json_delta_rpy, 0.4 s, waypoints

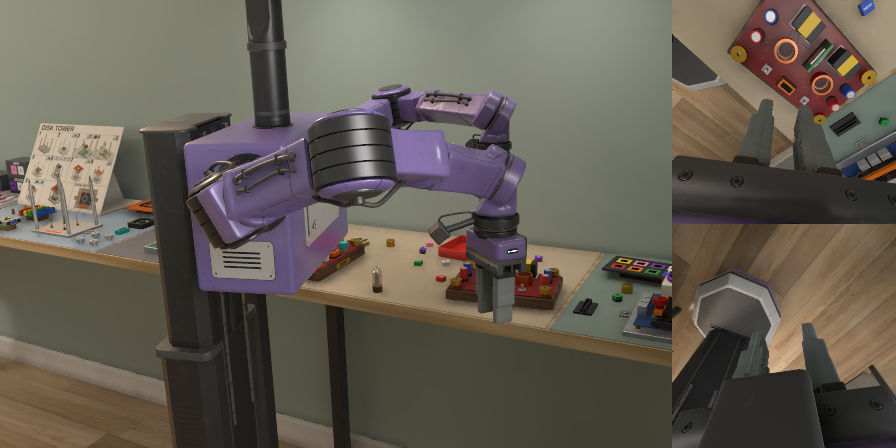R 430 -108 146, 0 -1 -100, 57 -82 1, 36. L 399 293 181, 1 0 -100, 92 38 0, 23. Base. Camera 504 -1187 600, -27 92 -28, 96 27 -5

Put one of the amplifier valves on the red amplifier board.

{"right": {"position": {"x": 16.3, "y": 77.4, "z": -15.7}, "rotation": {"roll": 0.4, "pitch": 0.0, "yaw": -0.8}}, "left": {"position": {"x": -8.9, "y": -2.5, "z": 3.3}, "rotation": {"roll": -0.1, "pitch": 0.7, "yaw": 0.0}}}
